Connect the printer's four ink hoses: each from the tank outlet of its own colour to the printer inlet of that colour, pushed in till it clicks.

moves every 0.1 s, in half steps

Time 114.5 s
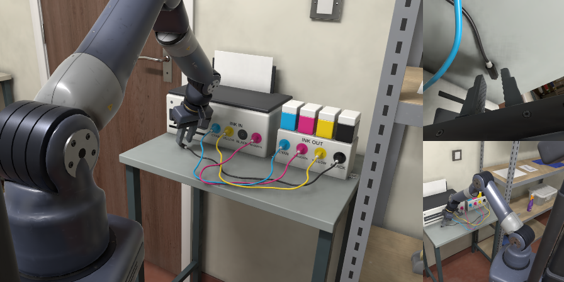C522 R482611516475591534420500440024e473498438

R500528503
R500514500
R500506497
hold
R500498497500500500476
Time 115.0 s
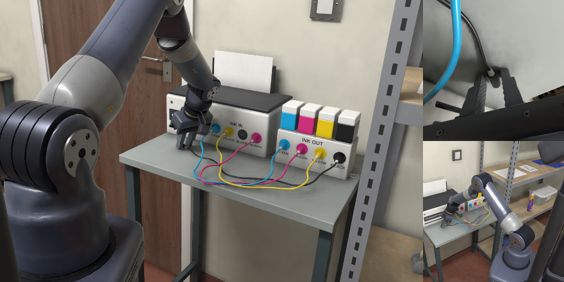C522 R482614516475591534420500440024e473501440

hold
hold
hold
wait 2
R498480497501504502500
R498458494501512502500
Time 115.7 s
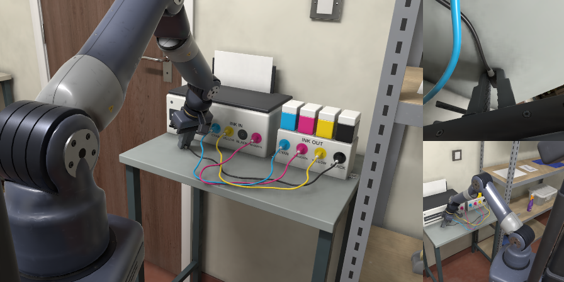C522 R482612516475591534419500441012e473500439

R504440488500524500500
R508434480499534498500
R515436465500540500500
R521438453500544500500
R528442446500546500500
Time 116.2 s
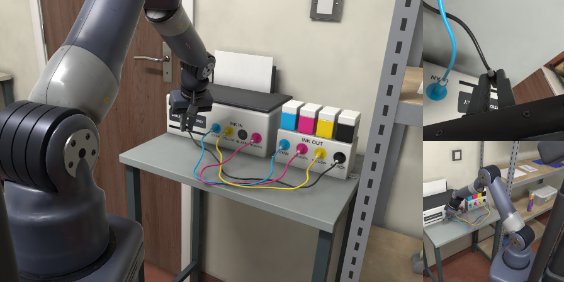C522 R485595509487590541405500470012e468485427

R531448444500544500500
R543460443500544500500
R555476446497546500500
R566498461497544500500
R575516471500546500500
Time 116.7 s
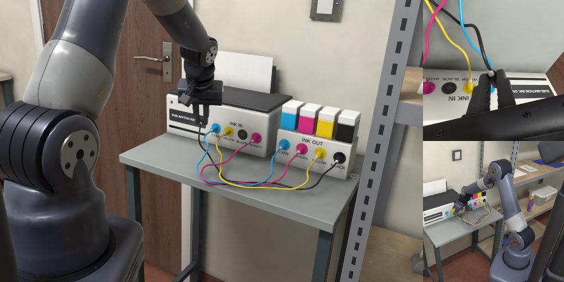C522 R498587495505591542401500512012e467476415

R577532485500546500500
R573538495500544500500
R563540507499542498500
R552538515499536498500
R535530519500520500500
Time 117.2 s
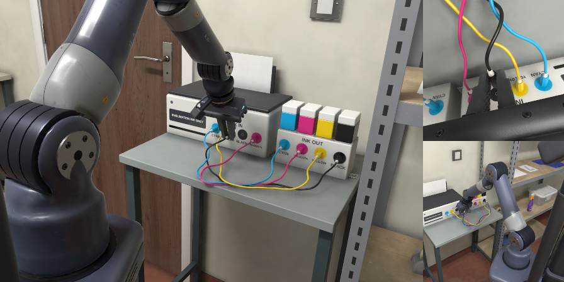C522 R516597495521591536413500550012e474483422

R520520518500508500500
R507510510
hold
hold
hold
